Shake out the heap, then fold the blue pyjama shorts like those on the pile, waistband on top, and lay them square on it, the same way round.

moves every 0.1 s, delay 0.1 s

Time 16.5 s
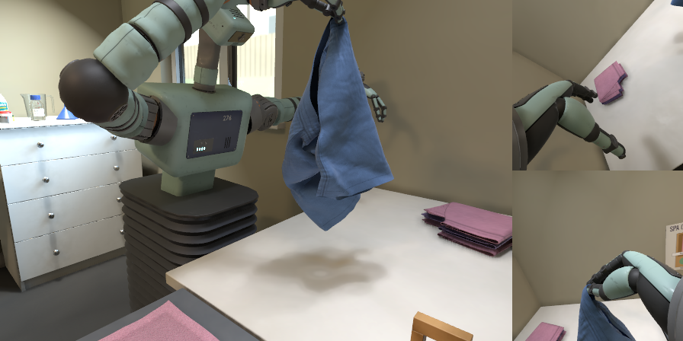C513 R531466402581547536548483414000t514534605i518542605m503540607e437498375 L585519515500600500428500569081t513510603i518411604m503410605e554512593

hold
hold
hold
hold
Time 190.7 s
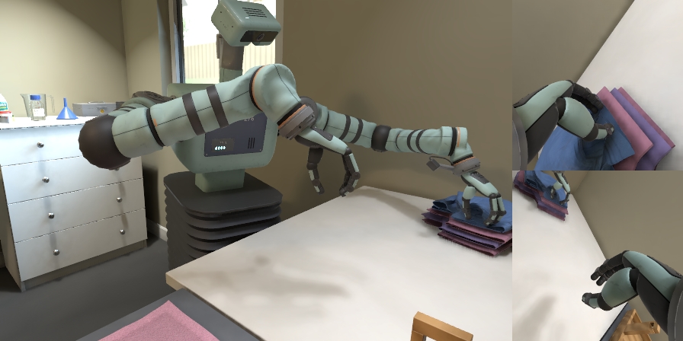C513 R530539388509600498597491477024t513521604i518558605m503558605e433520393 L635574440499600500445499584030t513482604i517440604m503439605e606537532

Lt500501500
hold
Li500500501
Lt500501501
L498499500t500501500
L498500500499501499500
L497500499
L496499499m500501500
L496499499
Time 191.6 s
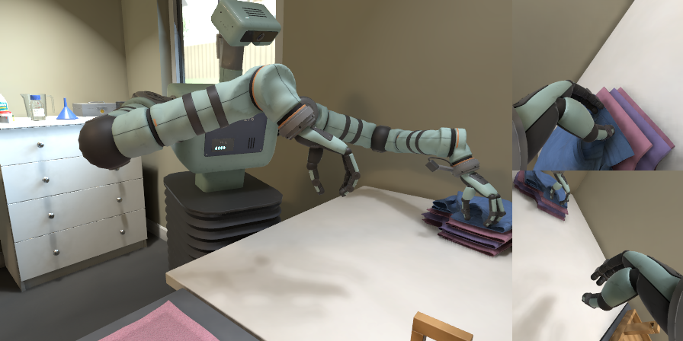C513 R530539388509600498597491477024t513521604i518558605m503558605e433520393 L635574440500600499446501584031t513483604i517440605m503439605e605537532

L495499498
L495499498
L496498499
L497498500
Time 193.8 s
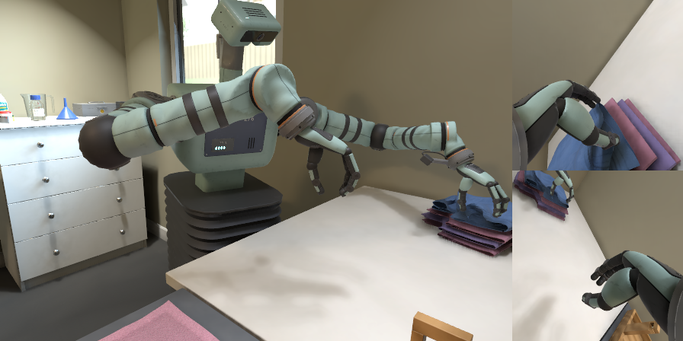C513 R530539388509600498597491477024t513521604i518558605m503558605e433520393 L634567438507599488446514583060t513497604i517424605m503424605e605536536

L507491503491500494500
L508493503492500495500t500501500e495512507
L508495504493500495500
L508497504494500496500
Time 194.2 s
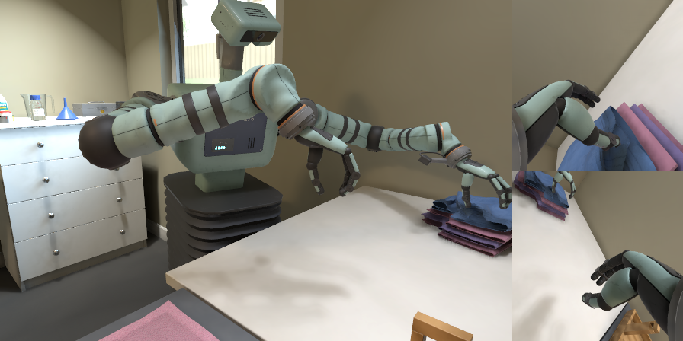C513 R530539388509600498597491477024t513521604i518558605m503558605e433520393 L637564439516596476448529580063t513498604i517423605m503423605e603539540

L506498503495500497500
L503498502497500498500
hold
hold
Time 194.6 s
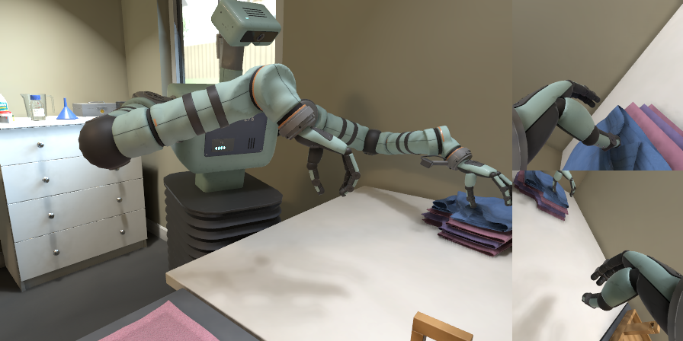C513 R530539388509600498597491477024t513521604i518558605m503558605e433520393 L640563440520593469449537578063t513499604i517423605m503423605e602542543

hold
L499500501
L499503501499500499500
L499506502
L499507502
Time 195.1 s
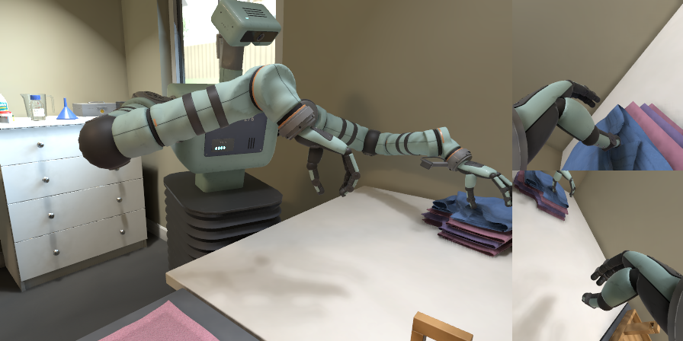C513 R530539388509600498597491477024t513521604i518558605m503558605e433520393 L641564440520593469450537578063t513499604i517423605m503423605e601543543

L499508502
L499508502
L500506501
L500504501
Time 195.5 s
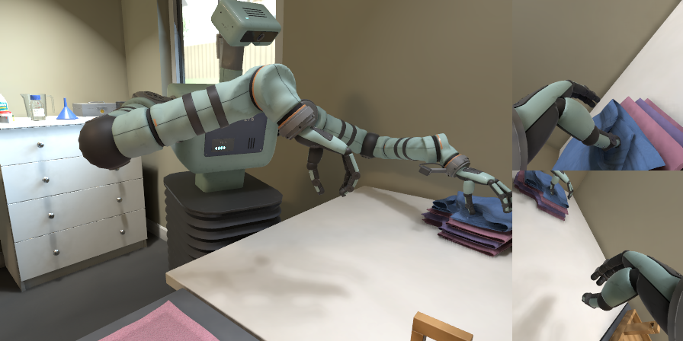C513 R530539388509600498597491477024t513521604i518558605m503558605e433520393 L641569441521593468450538578063t513499604i517423605m503423605e600545544

L499502501
hold
hold
hold
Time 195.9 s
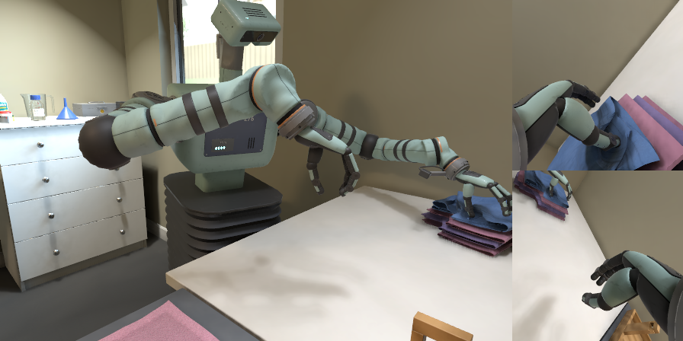C513 R530539388509600498597491477024t513521604i518558605m503558605e433520393 L641570441521593469450538578063t513499604i517423605m503423605e600546544

L497499501
L495499501
L494499501
L494499501
L494499501
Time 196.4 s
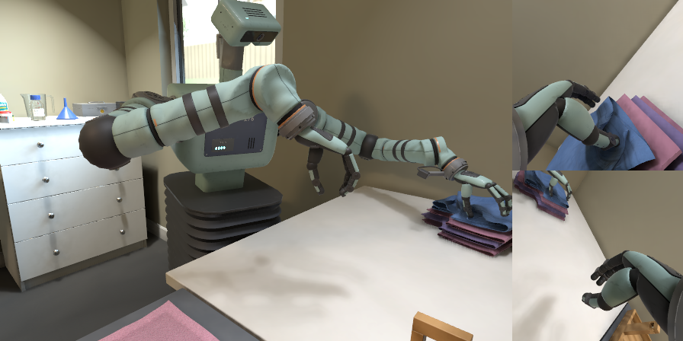C513 R530539388509600498597491477024t513521604i518558605m503558605e433520393 L640570441521593469450538578062t512498604i517423605m503423605e600546544

L494500502t501502501
L494500502
L495499501t501504500
L496499501t502505500
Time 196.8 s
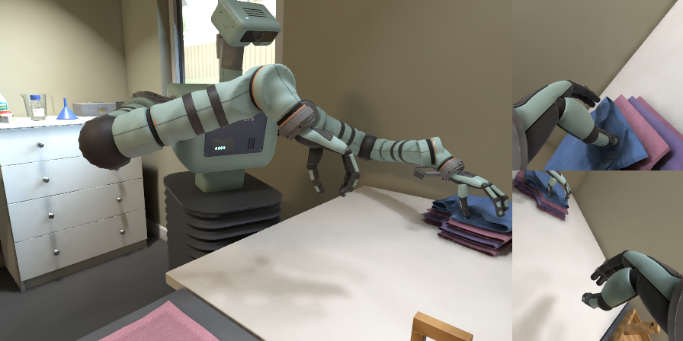C513 R530539388509600498597491477024t513521604i518558605m503558605e433520393 L638571441521593469450538578060t511496605i517423605m503423605e599547545

Lt503506499
Lt503506499
Lt503507499
Lt503507499
L496500500t503507499
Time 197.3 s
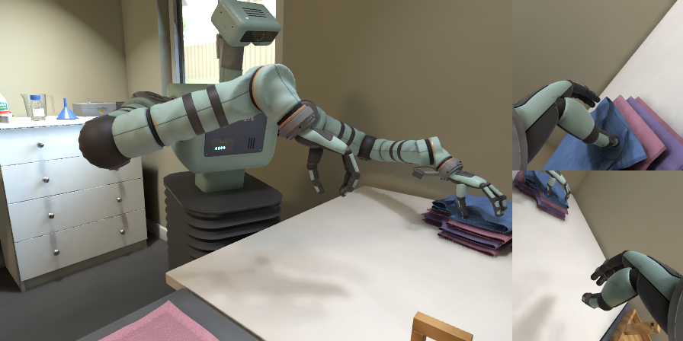C513 R530539388509600498597491477024t513521604i518558605m503558605e433520393 L637570442521593469450538578062t512497605i517423605m503423605e599547545

L494500500t503507499
L493500500
L493500500t504506499
L493500501t504506499
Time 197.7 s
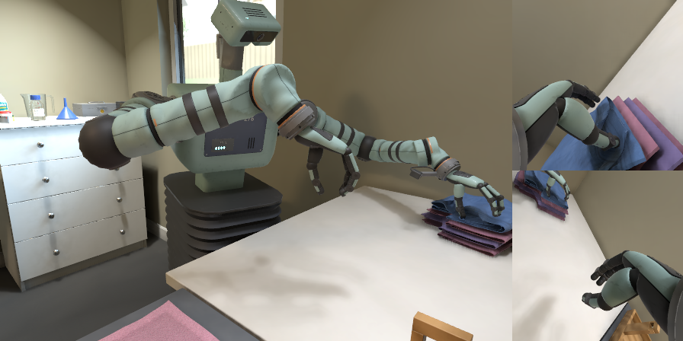C513 R530539388509600498597491477024t513521604i518558605m503558605e433520393 L635571441521593469450538578063t511499604i517423605m503423605e599548545

L493500501
L493500500t504506499
L493501500
L493501500
